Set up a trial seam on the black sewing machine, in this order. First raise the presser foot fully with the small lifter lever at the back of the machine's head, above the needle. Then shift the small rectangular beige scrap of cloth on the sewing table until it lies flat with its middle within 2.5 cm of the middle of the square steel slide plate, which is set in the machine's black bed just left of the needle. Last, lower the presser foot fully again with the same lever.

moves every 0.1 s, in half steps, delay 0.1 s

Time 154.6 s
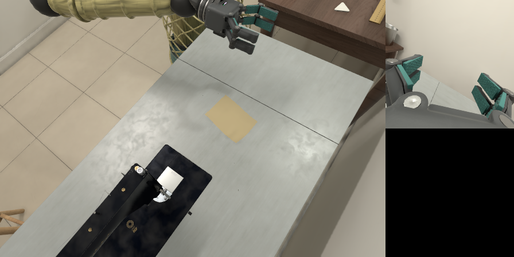C563 R533613369583507445448473419112e372621437

hold
R497502494501504499500
R492506485504510498500
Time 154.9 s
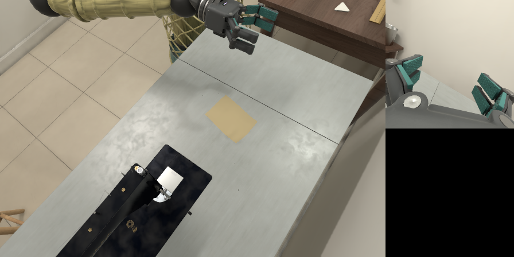C563 R533613368582507444447474419112e372622437

R485512472508516500500
R481516461513524498500
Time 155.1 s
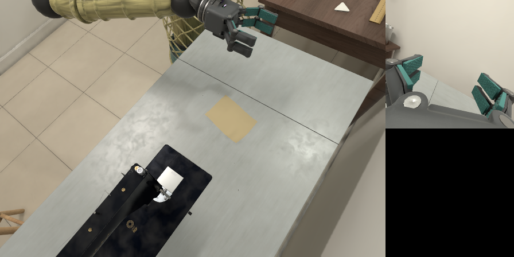C563 R531615364578509438441477423112e373624437

R475518453515530498500
R472522447515532498500
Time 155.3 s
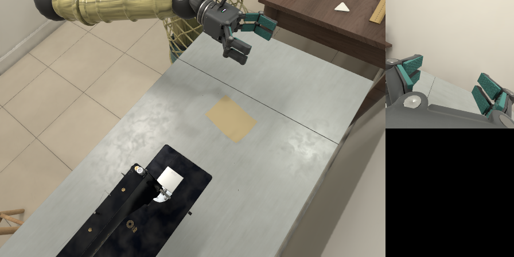C563 R528617359571512430432482429112e374627437

R471524446515532498500
R471524446515534498500
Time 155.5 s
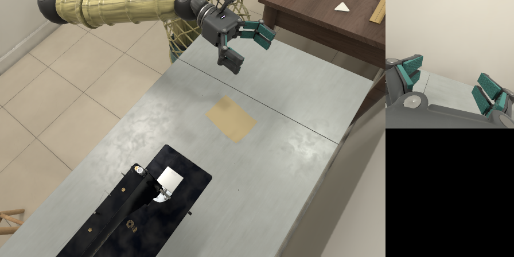C563 R525619354564514425426486434112e376629435

R472522447517534499500
R472522447518534498500
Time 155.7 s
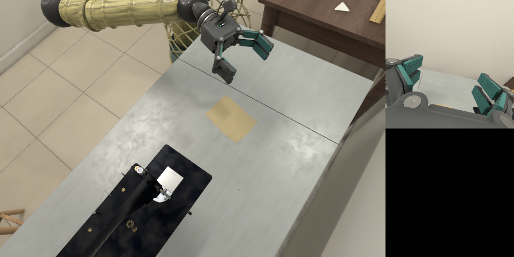C563 R522621349555519418418490443112e378630433

R471522446517534496500
R472524447515532498500
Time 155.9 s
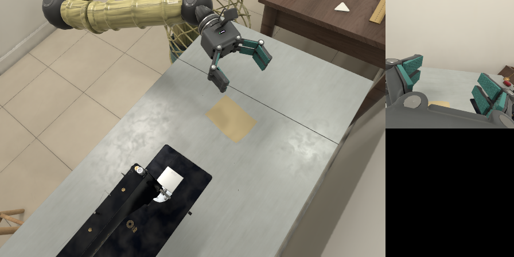C563 R519624343545523414412495453112e381630429

R471524446517534499500
R472522447517534499500
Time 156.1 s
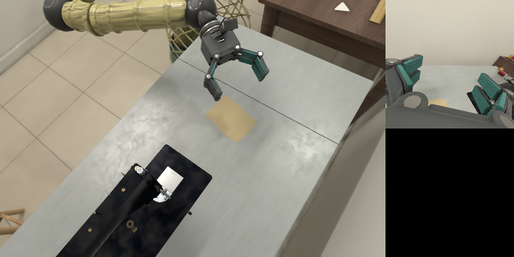C563 R515627336532530410406499467112e383628425

R472522447517534496500
R471524449517534496500
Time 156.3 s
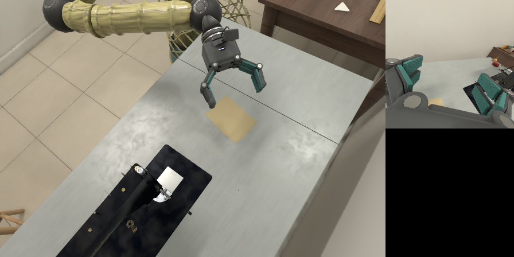C563 R512630330521535409402503478112e386624421

R469522447517534499500
R471522449517532499500
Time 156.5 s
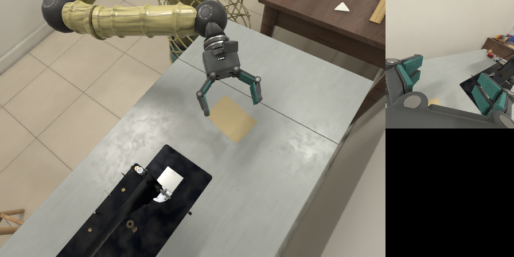C563 R510632325513539409401504488112e389620416

R472522450518532498500
R471522449517534496500
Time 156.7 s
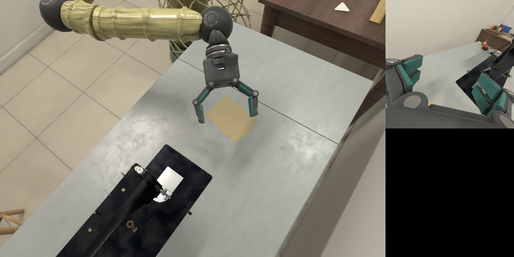C563 R506635318500546411400506503112e392615412

R471522449515534498500
R472522450517532499500
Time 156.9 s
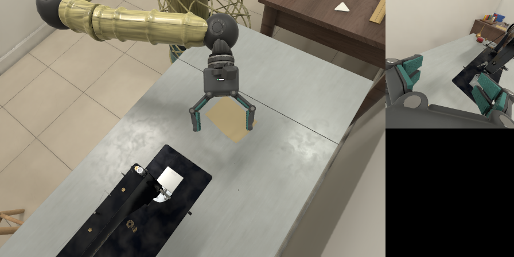C563 R502638313490551415401506516112e396608407

R472520450518532498500
R471520452517532496500
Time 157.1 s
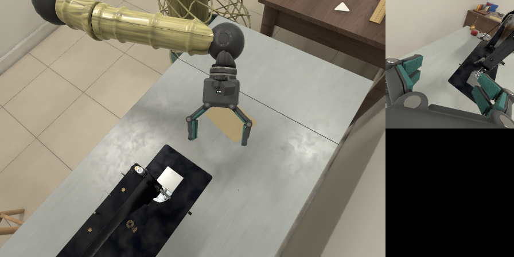C563 R499641307480557420404506528112e400598402

R473520453517532496500
R473520453517532499500
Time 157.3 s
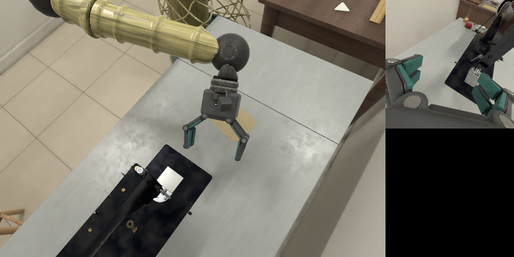C563 R497643303474561425407505536112e405588398

R474518454517532499500
R477516457515530498500
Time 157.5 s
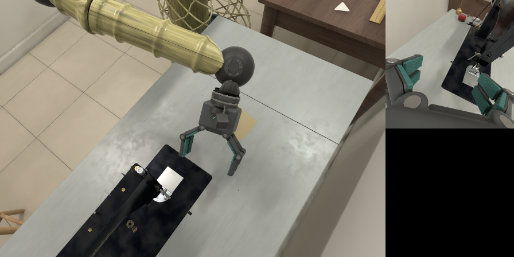C563 R493646296464566434414502550112e413577394

R480512465514526497500
R488508475510520498500
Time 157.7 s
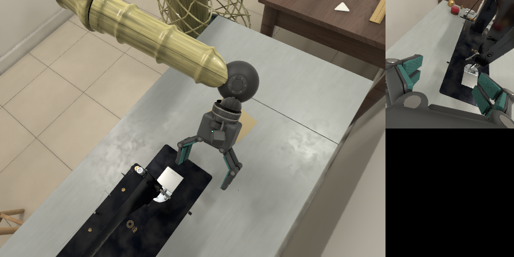C563 R491647293460569440417501556112e419571392

R495502487506512500500
R500498497
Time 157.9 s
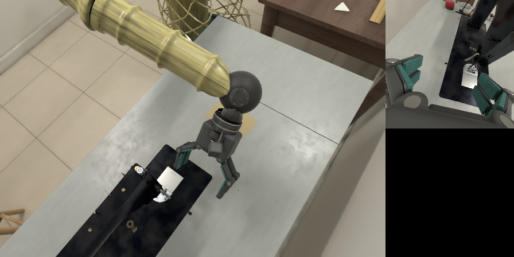C563 R490648290457571444421500561112e423568390

hold
hold
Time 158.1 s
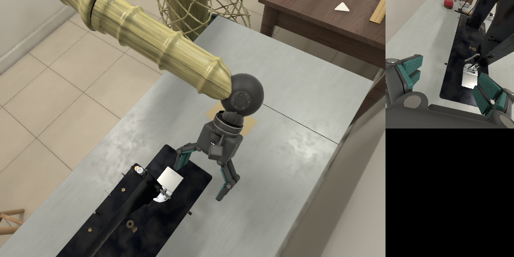C563 R490648290457571444421500561112e423568390

hold
R502500504
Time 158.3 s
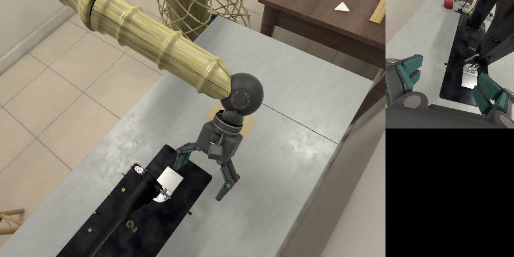C563 R490648291457571444420500561112e423568390

hold
R502500507
R502500507
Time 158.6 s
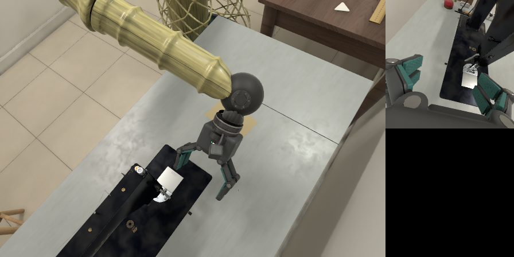C563 R490648291457571444420500561112e423568391

hold
hold
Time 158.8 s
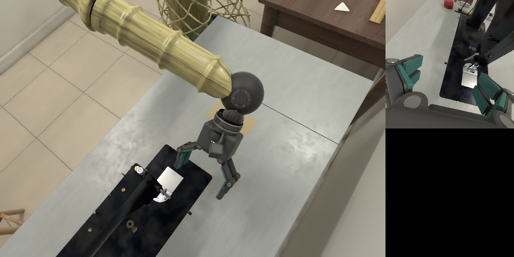C563 R490648291457571444420500561112e423568391

R493514490
R486530479
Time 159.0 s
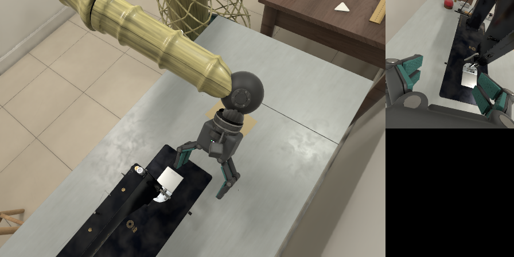C563 R490648291457571444420500561112e423568390

R482540472
R479542470
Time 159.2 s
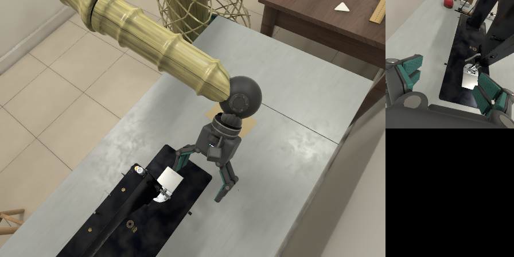C563 R489652288457571444421499561112e425568390

R479542470
R482538472
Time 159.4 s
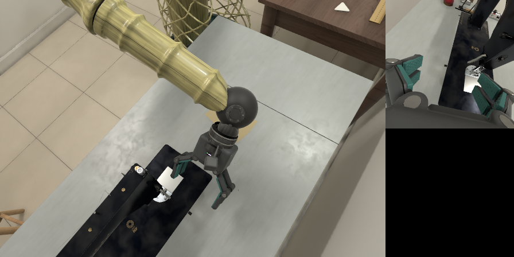C563 R486656285457571444421499561112e427569389

R483530477
R487524482
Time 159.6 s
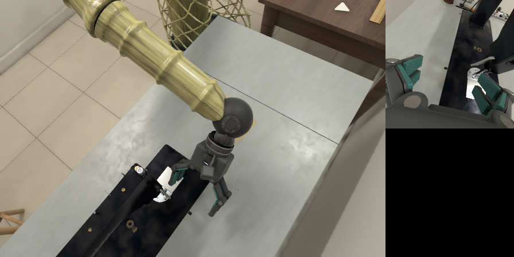C563 R484660282457571444421499561112e428569388

R490520488
R491518489
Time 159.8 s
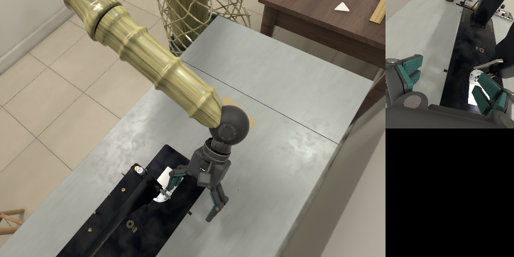C563 R483663280457571444421499561112e429569388

R493514490
R494510492
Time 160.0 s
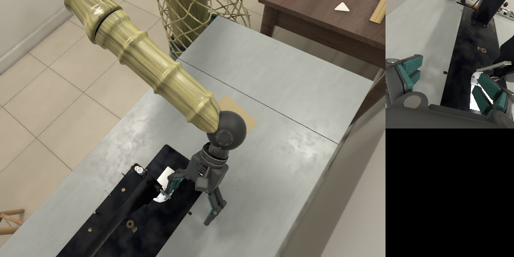C563 R481666278457571444421499561112e430570387

R501496493
R511484494
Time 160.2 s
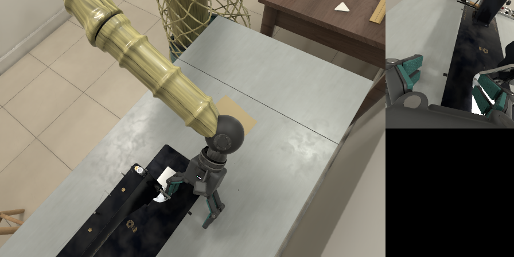C563 R480666277457571444421500561112e431570387

R518476495
R520474494500500500500
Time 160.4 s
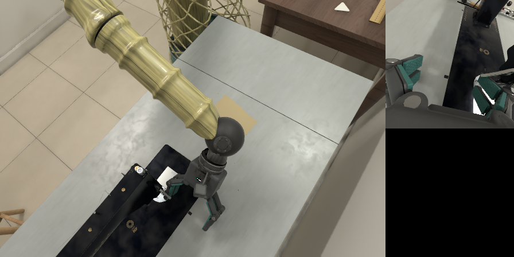C563 R482665275457571444421500561112e432568387

R520472494
R518472495
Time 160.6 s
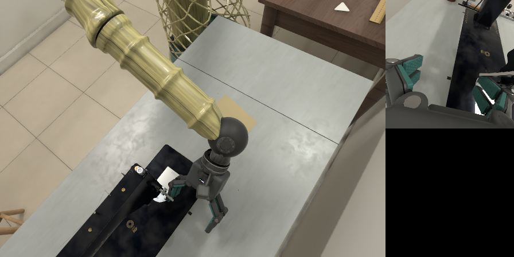C563 R484663274457571444421500561112e434567386

R515474495
R513474495
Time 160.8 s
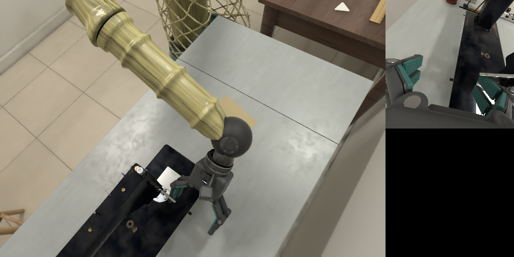C563 R485660273457571444421500561112e435566386

R510474498
R506476500
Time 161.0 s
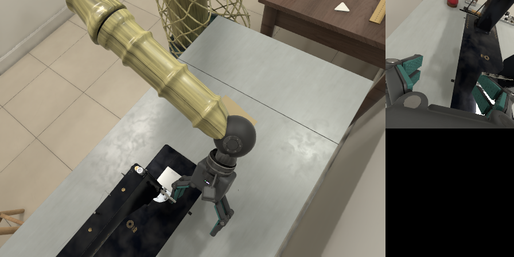C563 R486657272457571444421500561112e435565386

R501486501
hold
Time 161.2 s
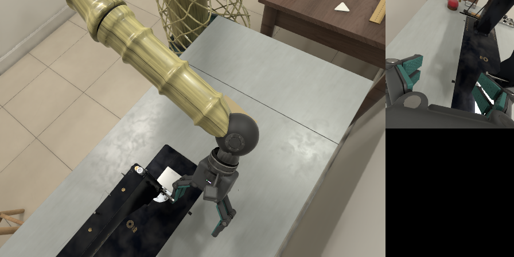C563 R487655272457571444421501561111e435565386

hold
hold
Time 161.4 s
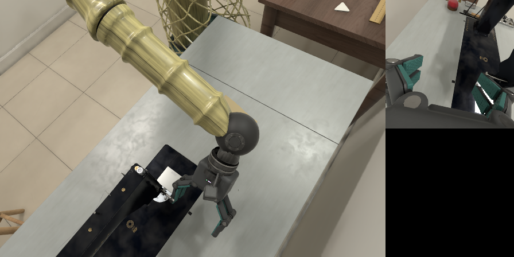C563 R487655272458571444421501561112e435565386

R512500519500500503468
R526500540
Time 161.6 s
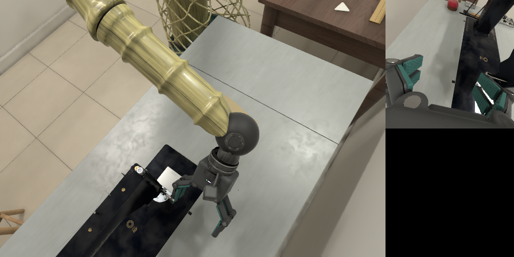C563 R487655272457571444421501561111e435564386

R532502560503500500500
R533504571506502497500
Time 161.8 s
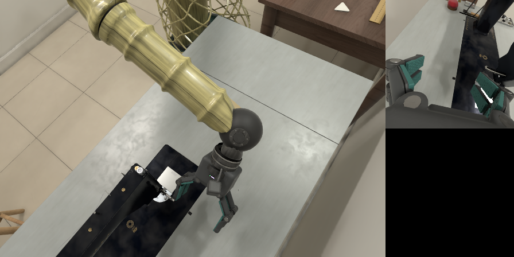C563 R490655277457571444421501561089e434564387

R528506588510506493500
R521506604514510488500
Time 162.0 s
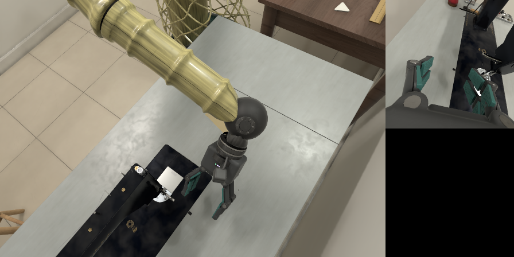C563 R494655288458573447422501563080e431565388

R517506611516512485500
R516508613519514485500
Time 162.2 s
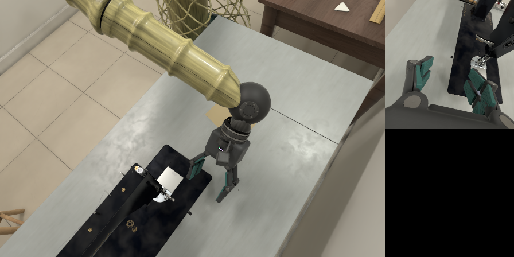C563 R497655300460578452425502566080e425567390

R516512613519514485500
R515512611518514487500
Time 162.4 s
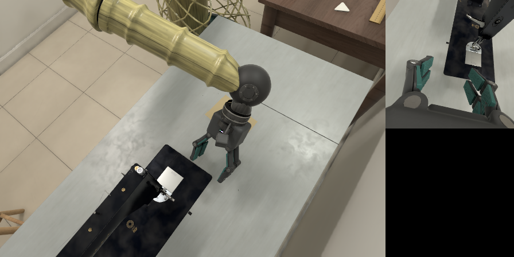C563 R499655312462583459428502569080e420571391

R513514607518514487500
R513516596516512488500
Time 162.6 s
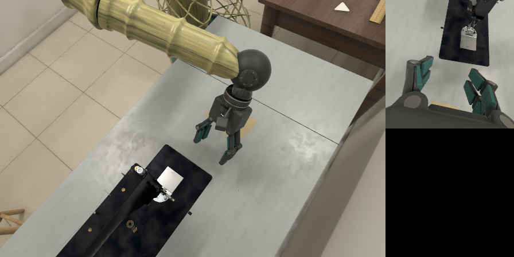C563 R500655321464586464430501572080e416574393

R510530575512510490500
R509540549508506494500
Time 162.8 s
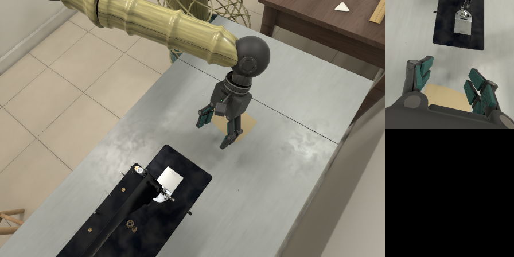C563 R502658332467589470434501575080e413578394

R507546528506504497500
R505542513
